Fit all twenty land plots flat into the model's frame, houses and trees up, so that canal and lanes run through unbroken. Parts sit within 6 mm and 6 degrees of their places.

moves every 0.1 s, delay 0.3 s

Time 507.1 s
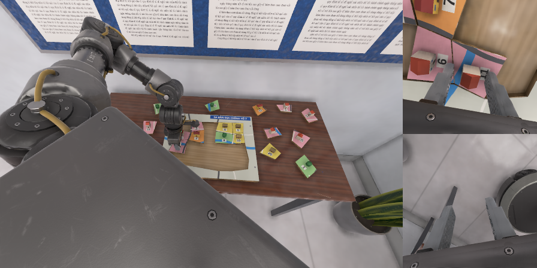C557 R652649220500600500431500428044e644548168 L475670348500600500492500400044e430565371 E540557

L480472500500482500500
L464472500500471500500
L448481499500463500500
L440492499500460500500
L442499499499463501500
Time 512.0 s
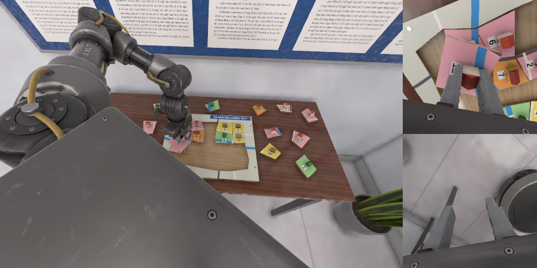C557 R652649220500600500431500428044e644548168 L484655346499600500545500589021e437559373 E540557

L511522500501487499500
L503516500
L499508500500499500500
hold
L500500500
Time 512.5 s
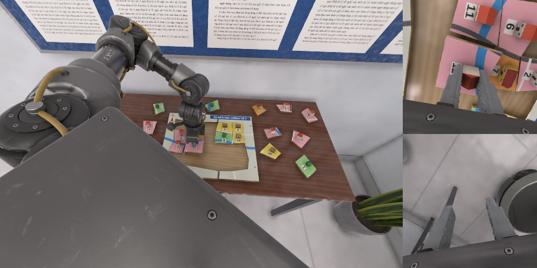C557 R652649220500600500431500428044e644548168 L494665346500600500508500600021e448566374 E540557

hold
hold
L500505499
L500509498
L501512498
L501510499
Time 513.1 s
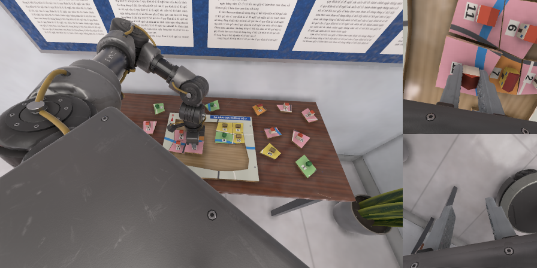C557 R652649220500600500431500428044e644548168 L493665346500600500507500600021e448567374 E540557

L500508500
L499505502
hold
hold
hold
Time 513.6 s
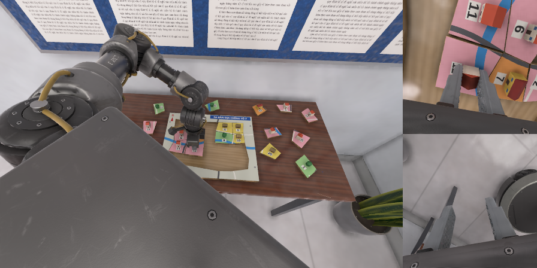C557 R652649220500600500431500428044e644548168 L494670345500600500507500600021e448570373 E540557

L499501500500500500523
hold
hold
hold
L500498500
L500490501
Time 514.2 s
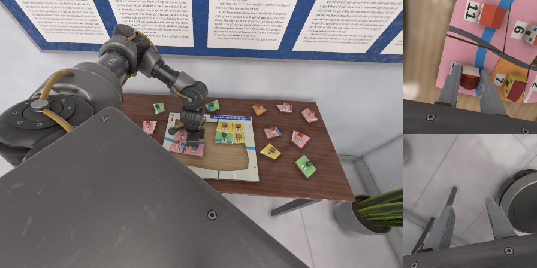C557 R652649220500600500431500428044e644548168 L493670346500600500507500600040e448570373 E540557

L502480505
L505473517
L509471530
L513480544
L516490552e505486502
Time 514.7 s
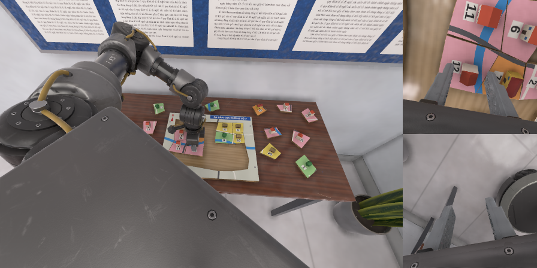C557 R652649220500600500431500428044e644548168 L494665347500600500507500600044e447565374 E540557

L517498557e510490502
L518499558e516493502
L517500557e518498501
L517500557e524498501
L518500557
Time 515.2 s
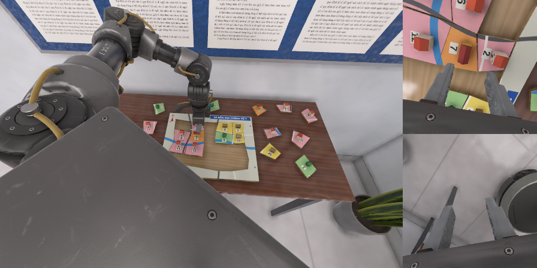C557 R652649220500600500431500428044e644548168 L502659373500600499507501600044e450559375 E540557

L518500557
L516499550
L512500541
L508500529
L505501518
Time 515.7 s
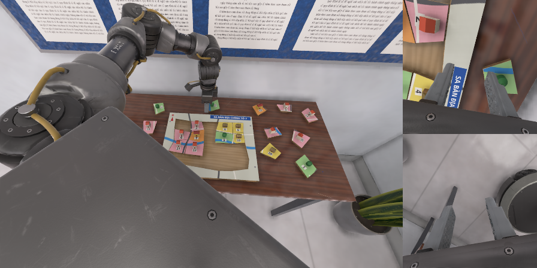C557 R652649220500600500431500428044e643548168 L511658401500600499507501600044e465559374 E540557

L502501508
L500500503
hold
L500500500
hold
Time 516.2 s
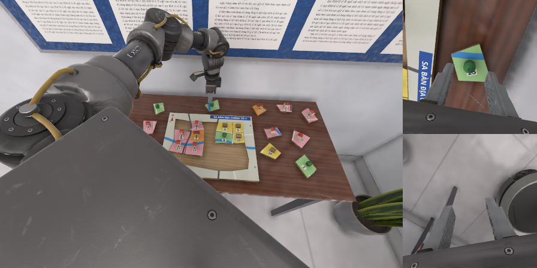C557 R652649220500600500431500428044e643548168 L513658409500600499507501600044e473560373 E540557

L502506500
L506515500
L508524499
L507530499
L504527500501500500500
L502520500
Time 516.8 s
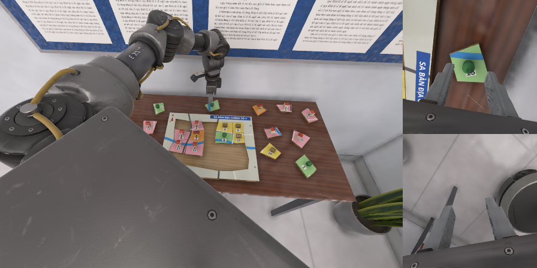C557 R652649220500600500431500428044e644548168 L515662410500600500507500600044e477564371 E540557

L500511500
hold
hold
hold
L500500501500500500469
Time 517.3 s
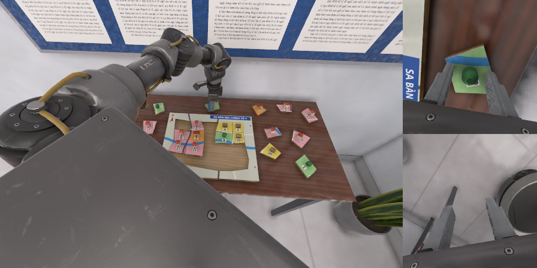C557 R652649220500600500431500428044e644548168 L516672409500600500507500600044e482571369 E540557

hold
hold
hold
hold
hold
L500500500500500500492
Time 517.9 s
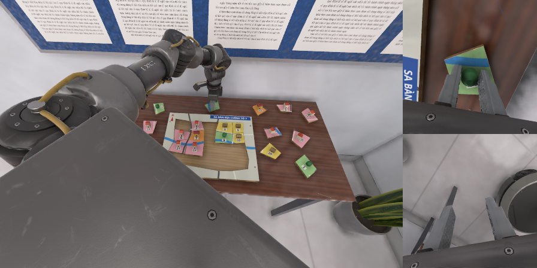C557 R652649220500600500431500428044e644548168 L516672409500600500507500600021e482571368 E540557

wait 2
L500489500
L500477498500501500500
L503463492500508499500e481467512
L507457482500518500500
L515465466500532500500
L522480452499543500500
